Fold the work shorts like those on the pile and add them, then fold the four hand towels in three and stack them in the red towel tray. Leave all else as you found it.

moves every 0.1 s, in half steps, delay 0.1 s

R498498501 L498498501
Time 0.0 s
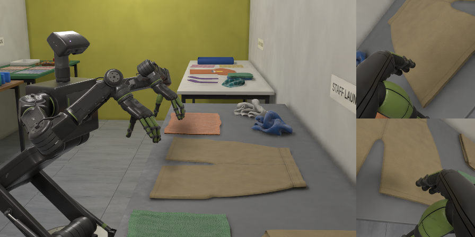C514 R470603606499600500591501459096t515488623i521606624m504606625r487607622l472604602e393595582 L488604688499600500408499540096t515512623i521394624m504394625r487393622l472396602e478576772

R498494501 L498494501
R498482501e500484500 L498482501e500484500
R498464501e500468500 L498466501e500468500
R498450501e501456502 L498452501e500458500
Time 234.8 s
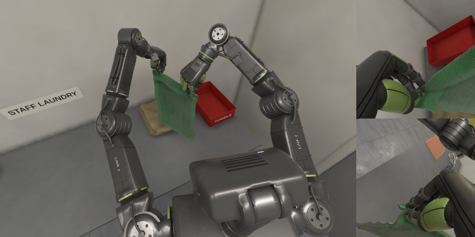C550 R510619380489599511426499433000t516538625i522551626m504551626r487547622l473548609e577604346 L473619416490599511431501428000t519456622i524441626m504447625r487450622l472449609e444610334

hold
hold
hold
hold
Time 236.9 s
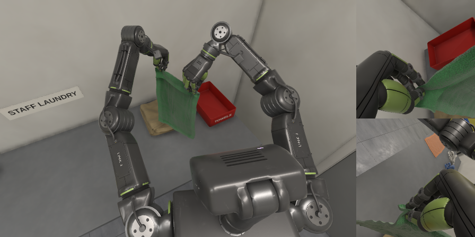C550 R514619386489599512424500435000t516538625i522551626m504551626r487547622l473548609e581604353 L479619424490599512429501430000t519456622i524441626m504447625r487450622l472449609e449610345

L504498499500498502500 B538490477
B542489475
L501496496 B546489473
B548488471
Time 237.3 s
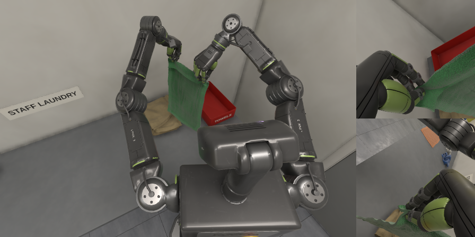C550 R527619405490599512420499440000t516538625i522551626m504551626r487547622l473548609e592604367 L494619445490599513424501434000t519456622i524441626m504447624r487450622l472449609e458610369

B550487469
B551487469
Lr500501500 B550487469
B549487470
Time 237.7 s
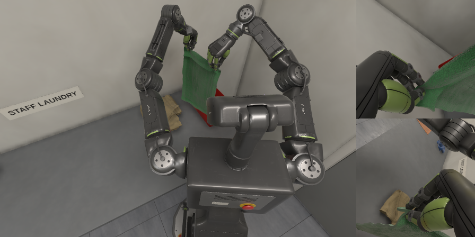C550 R545619427491599513414499448000t516538625i522551626m504551626r487547622l473548609e606604383 L516619470491599513419501442000t519456622i524441626m504447624r487450622l472449609e473610398

B547487471
B546488473
B542490475
B536491478
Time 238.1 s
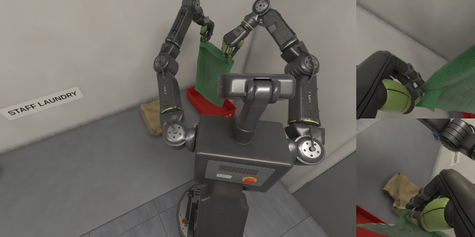C550 R563619446492599514410499456000t516538625i522551626m504551626r487547622l473548609e620604396 L538619491492599514414501449000t519456622i524441626m504447624r487451622l472449609e488610422

B531492481
B525494485
B518496489
B511497493
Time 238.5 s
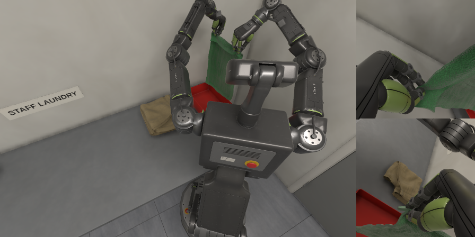C550 R574619456493599514408499460000t516538625i522551626m504551626r487547622l473548609e627604402 L552619503493599514411500453000t519456622i524441626m504447624r487451622l472449609e496610434

B505499497
hold
hold
hold
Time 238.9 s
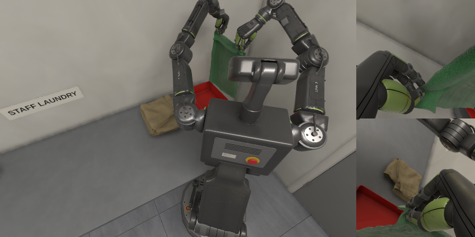C550 R577619458493599514408499462000t516538625i522551626m504551626r487547622l473548609e630604403 L555619505493599515411501455000t519456622i524441626m504447624r487451622l472449609e499610437

hold
hold
hold
hold
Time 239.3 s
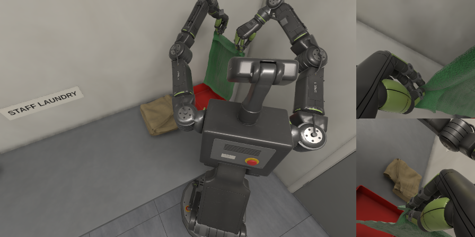C550 R577619458493599514408499461000t516538625i522551626m504551626r487547622l473548609e629604404 L555619505493599515411501455000t519456622i524441626m504447624r487451622l472449609e499610437

hold
hold
R501498496
hold
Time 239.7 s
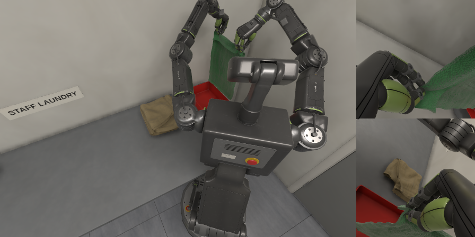C550 R577619458493599514408499462000t516538625i522551626m504551626r487547622l473548609e629604404 L555619505493599515411501455000t519456622i524441626m504447624r487451622l472449609e499611437

hold
hold
hold
hold
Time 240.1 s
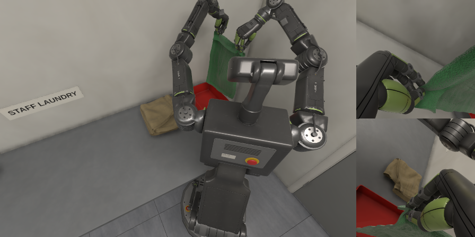C550 R577619458493599514408499461000t516538625i522551626m504551626r487547622l473548609e629604404 L555619505493599515411501455000t519456622i524441626m504447624r487451622l472449609e499610437

hold
hold
hold
hold
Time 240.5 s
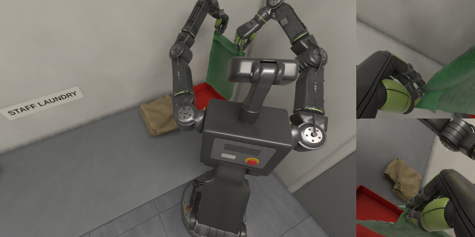C550 R577619458493599514408499461000t516538625i522551626m504551626r487547622l473548609e629604404 L555619505493599515411501455000t519456622i524441626m504447624r487451622l472449609e499610437

hold
hold
hold
hold
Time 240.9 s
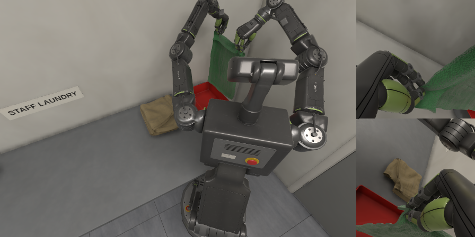C550 R577619458493599514408499462000t516538625i522551626m504551626r487547622l473548609e629604404 L555619505493599515411501455000t519456622i524441626m504447624r487451622l472449609e499610437

hold
hold
hold
hold
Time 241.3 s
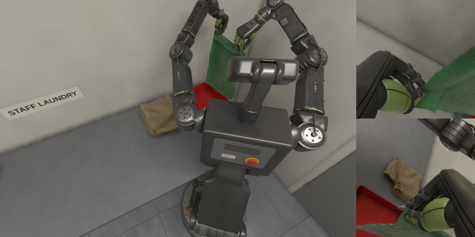C550 R577619458493599514408499462000t516538625i522551626m504551626r487547622l473548609e629604404 L555619505493599515411501455000t519456622i524441626m504447624r487451622l472449609e499610437

hold
hold
hold
hold
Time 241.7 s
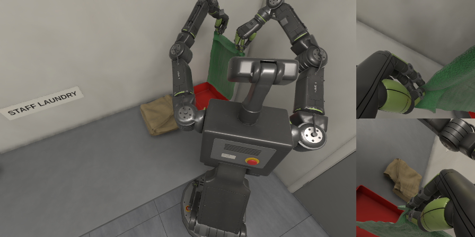C550 R577619458493599514408499462000t516538625i522551626m504551626r487547622l473548609e629604404 L555619505493599515411501455000t519456622i524441626m504447624r487451622l472449609e499610437

hold
hold
hold
hold
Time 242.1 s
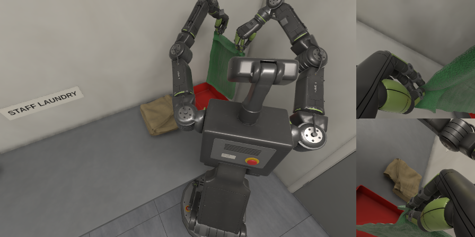C550 R577619458493599514408499462000t516538625i522551626m504551626r487547622l473548609e629604404 L555619505493599515411501455000t519456622i524441626m504447624r487451622l472449609e499610437

hold
hold
hold
hold
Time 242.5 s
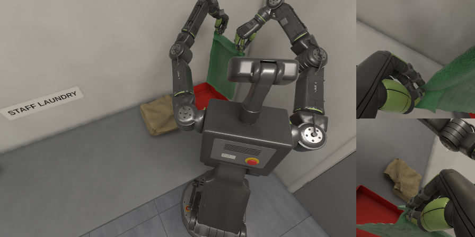C550 R577619458493599514408499461000t516538625i522551626m504551626r487547622l473548609e629604404 L555619505493599515411501455000t519456622i524441626m504447624r487451622l472449609e499610437

hold
hold
hold
hold
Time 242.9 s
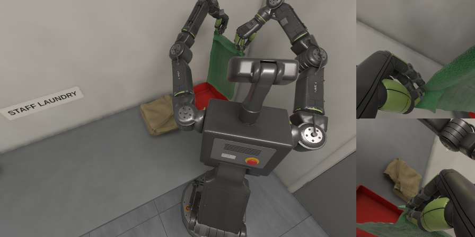C550 R577619458493599514408499462000t516538625i522551626m504551626r487547622l473548609e629604404 L555619505493599515411501455000t519456622i524441626m504447624r487451622l472449609e499610437

hold
hold
hold
hold
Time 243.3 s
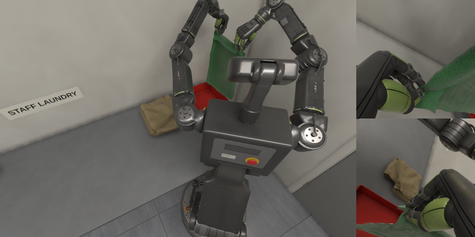C550 R577619458493599514408499461000t516538625i522551626m504551626r487547622l473548609e629604404 L555619505493599515411501455000t519456622i524441626m504447624r487451622l472449609e499610437

hold
hold
hold
hold
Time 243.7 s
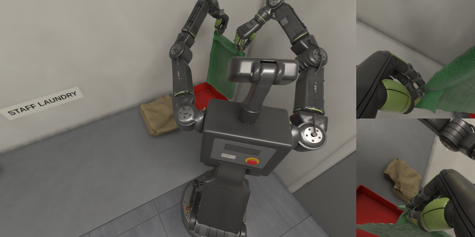C550 R577619458493599514408499461000t516538625i522551626m504551626r487547622l473548609e629604404 L555619505493599515411501455000t519456622i524441626m504447624r487451622l472449609e499610437

hold
hold
hold
hold
hold
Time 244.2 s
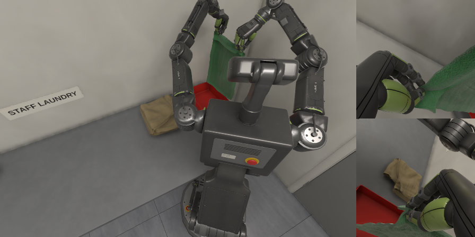C550 R577619458493599514408499461000t516538625i522551626m504551626r487547622l473548609e629604404 L555619505493599515411501455000t519456622i524441626m504447624r487451622l472449609e499610437

hold
R499506494500502500500 L504506497500502500500
R496514493500504500500 L507514496500504500500
R495518493500506500500 L510518498500506500500
R495520493500506500500 L510520498500508500500
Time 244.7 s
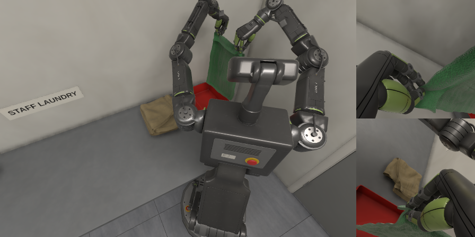C550 R576621458494599514407500463000t516538625i522551626m504551626r487547622l473548609e631605404 L555621505494599515410501456000t519456622i524441626m504447624r487451622l472449609e499612437

R495522493500508500500 L508522498500508500500
R495522495500508500500 L508522498500508500500
R495524495500508502500 L510526498500508500500
R497528495500508502500 L510530498500508500500
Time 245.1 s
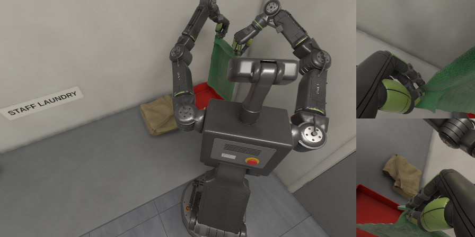C550 R575627457495599515405500469000t516538625i522551626m504551626r487547622l473548609e636609404 L557626505495599515408501462000t519455622i524441626m504447624r487451622l472449609e499616439

R497532495500510500500 L510532500500510500500
R499534496500510500500e518512498 L510534500500510500500
R499536496500506500500 L510536500500508500500
R501538496500506500500 L510538500
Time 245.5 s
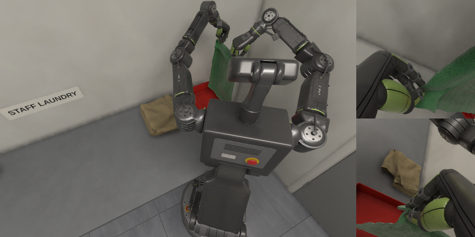C550 R574634457496599515403500475000t515538625i522551626m504551626r487547622l473548609e641612403 L560634506496599515405501468000t519455622i524441626m504447624r487451622l472449609e499621440

R499542496 L506540499502504500500
R497540495 L499542496
R488534492 L488536490
R481530487 L479530488
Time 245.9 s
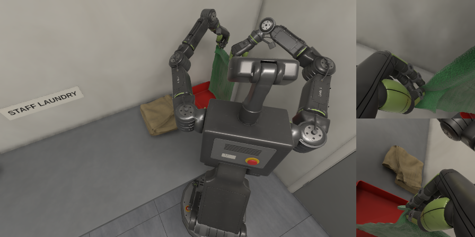C550 R573643457496599515403500477000t515538625i522551626m504551626r487547622l473548609e643617403 L560644506496599515404501471000t519455622i524441626m504447624r487451622l472449609e495628441

R474522483 L472522483
R472516483 L467516480498498500500e462514495
R472514483500498500500e493502504 L468512482e464508493
R476512484 L472512483500498502500
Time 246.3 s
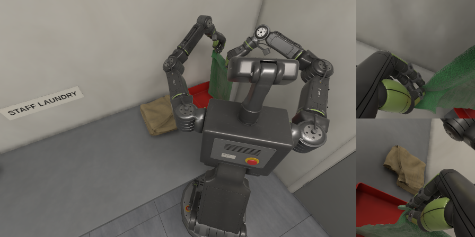C550 R568649454496599515403500477000t515538625i522551626m504551626r487547622l473548609e643618404 L554649503496599515405501470000t519455622i524441626m504447624r487451622l472449609e486631440

R483512487500498502500 L479512486500498500500
R487514488500496502500 L481514487500496500500
R490514492 L485514489
R492514491500496500500 L488514490500498500500
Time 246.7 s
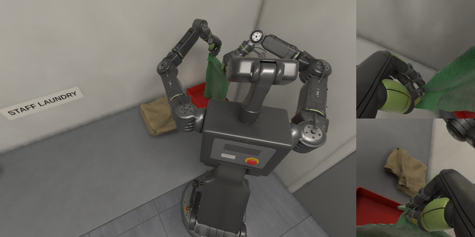C550 R564652452495599515403499475000t515538625i522551626m504551626r487547622l473548609e642619405 L549651501496599515405501468000t519455622i524441626m504447624r487451622l472449609e481634439

R494514491 L488512492500498500500
R495512493 L490512492500498500500
R497506495 L495506493500498500500
hold
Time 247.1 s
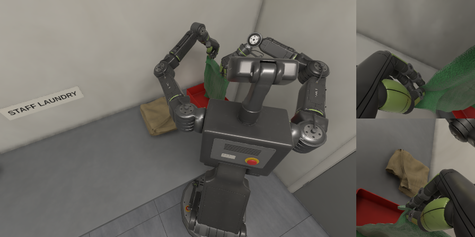C550 R562655451495599515404499473000t515538625i522551626m504551626r487547622l473548609e642621405 L546655500495599515406501466000t519455622i524441626m504447624r487451622l472449609e476636437

hold
hold
hold
hold
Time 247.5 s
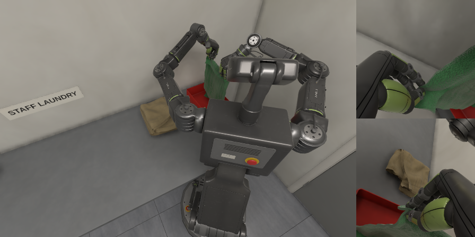C550 R562655451495599515404499473000t515538625i522551626m504551626r487547622l473548609e642621405 L546655500495599515406501466000t519455622i524441626m504447624r487451622l472449609e476636437

R502496498502498500500 L502496498
hold
R502496498500500500500 L502496498
hold
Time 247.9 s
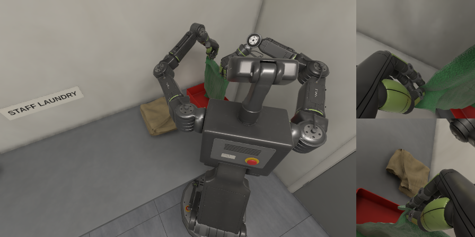C550 R562655451495599515404500472000t515538625i522551626m504551626r487547622l473548609e641621405 L546655500495599515406501466000t519455622i524441626m504447624r487451622l472449609e476636437

hold
hold
hold
hold
